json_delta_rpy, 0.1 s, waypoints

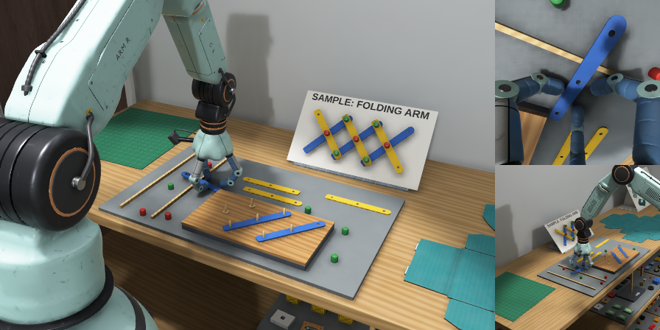R 508 112 15, 1 9 -100, 99 -13 0, 36, tips 0 -26 133, 22 13 133, -23 13 133. Base. Camera -335 -472 618, 76 44 -47, 49 -87 -1

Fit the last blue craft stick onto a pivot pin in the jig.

{"arm": {"position": {"x": -0.1, "y": 0.0, "z": 0.5}, "rotation": {"roll": 0.1, "pitch": 0.3, "yaw": -0.7}, "grip": 0.21, "thumb": {"thumb_x": 0.0, "thumb_y": 6.5, "thumb_z": 0.0}, "index": {"index_x": -5.5, "index_y": -2.9, "index_z": 0.0}, "middle": {"middle_x": 5.5, "middle_y": -2.9, "middle_z": 0.0}}, "base": {"forward": 0.6, "left": 0.5, "turn_left": 0.0}}
